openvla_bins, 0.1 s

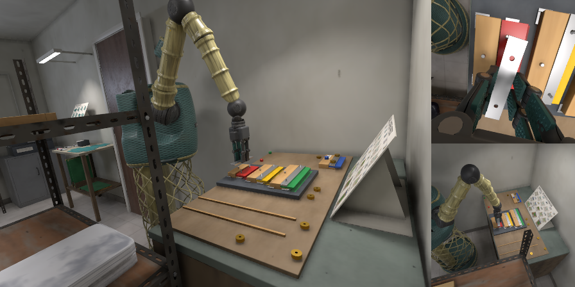R 122 66 1045, 12 98 18, 70 5 -71, 26. Camera 404, -12 -97 -19

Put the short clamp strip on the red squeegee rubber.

131 134 133 127 123 126 1
